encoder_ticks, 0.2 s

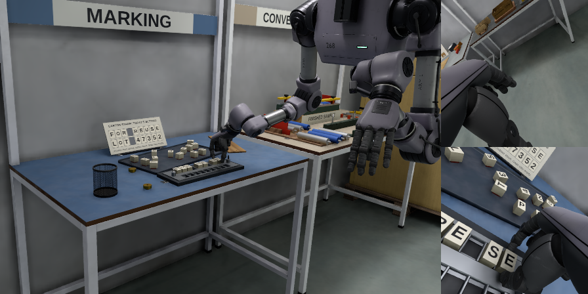R joints -30 16 108 -24 -79 97, 233 -451 33, 0 0 -100, 11 -99 0, 17, tips 15 24 124, 22 67 125, 5 45 63, -12 43 56, -28 40 51. L joints -4 7 139 -9 -101 23, 380 330 260, 1 0 -100, -91 -42 -1, 96, tips 15 12 123, 26 -105 124, 5 -106 125, -16 -106 122, -40 -102 103. Torso joints 509. Base. Camera 1109 854 501, -54 -80 -26, -83 55 5
1704,2231,3278,1778,1147,3152,17,15,24,124,22,67,125,5,45,63,-12,43,56,-28,40,51,1999,2129,3632,1941,899,2310,96,15,12,123,26,-105,124,5,-106,125,-16,-106,122,-40,-102,103,509,0,0,2048

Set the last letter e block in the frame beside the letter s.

1703,2233,3283,1780,1144,3151,21,15,22,124,22,70,125,5,45,63,-12,43,56,-27,39,52,1999,2129,3632,1940,899,2310,96,15,12,123,26,-105,124,5,-106,125,-16,-106,122,-40,-102,103,509,0,0,2048
